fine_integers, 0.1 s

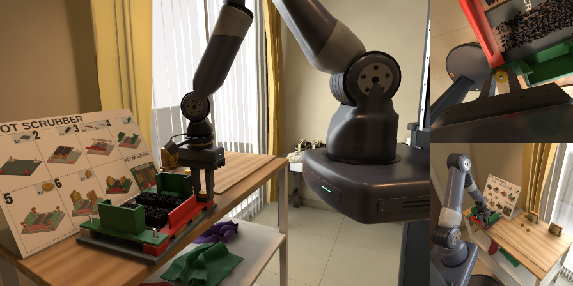R 428 -60 52, 0 0 -100, 83 -56 0, 26. Base. Camera 417 587 314, -4 -98 -20, -100 5 -6
42772,-5965,5200,-27693,-14808,9,2640,0,0,0

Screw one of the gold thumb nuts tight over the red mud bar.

42726,-5862,5153,-27883,-14443,20,0,3,15,1
